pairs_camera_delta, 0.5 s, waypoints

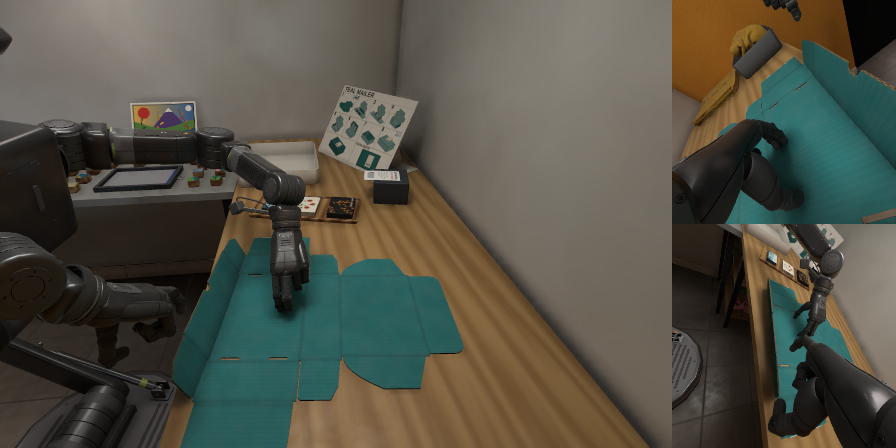R -281 179 529, -3 89 46, 52 -38 77, 47, tips 16 19 106, 25 120 108, 6 44 75, -10 41 66, -21 39 60. L -111 148 777, 2 86 50, -11 -50 86, 70, tips 15 -3 124, 24 -88 125, 6 -88 125, -10 -41 65, -21 -40 58. Base. Camera 539, -1 -86 -51

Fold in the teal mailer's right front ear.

R: position x=-17 y=+49 z=-41 rotation rx=-17.8 ry=-9.1 rz=+5.9 grip=+3 thumb thumb_x=-1 thumb_y=+0 thumb_z=+0 index index_x=+0 index_y=+6 index_z=-1 middle middle_x=+0 middle_y=+0 middle_z=+0 ring ring_x=+0 ring_y=+0 ring_z=+0 little little_x=+0 little_y=+0 little_z=+0 | L: position x=-2 y=+10 z=+9 rotation rx=+0.0 ry=-0.1 rz=+0.5 grip=-2 thumb thumb_x=+0 thumb_y=-2 thumb_z=+0 index index_x=+0 index_y=+0 index_z=+0 middle middle_x=+0 middle_y=-1 middle_z=+1 ring ring_x=+0 ring_y=+0 ring_z=+0 little little_x=+0 little_y=+0 little_z=+0
